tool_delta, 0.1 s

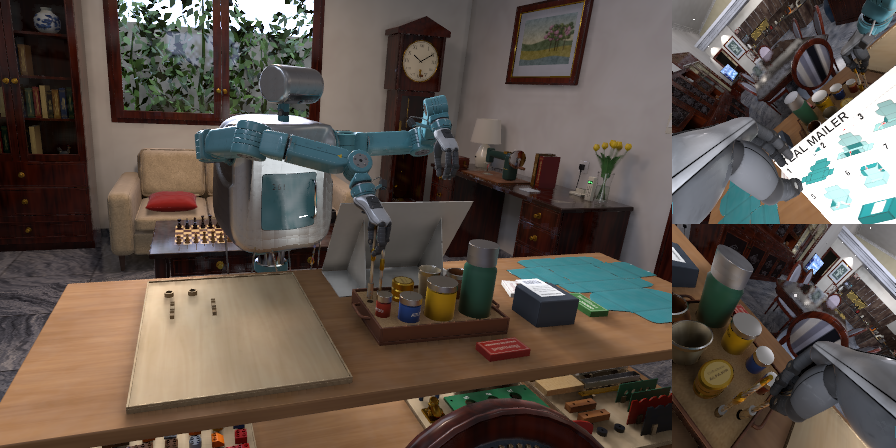R 124 390 1132, 0 100 0, 43 1 -90, 1, tips 14 35 124, 23 47 123, 5 56 126. L 346 238 1445, 0 100 0, -37 0 93, 28, tips 15 -26 124, 23 -68 126, 7 -68 125. Base. Camera 1391, 2 28 96, 100 -6 0

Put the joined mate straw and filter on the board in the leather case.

R500499502499503500499t497511496i500499500m500488494 L500500500500500500499t500500500m500501500
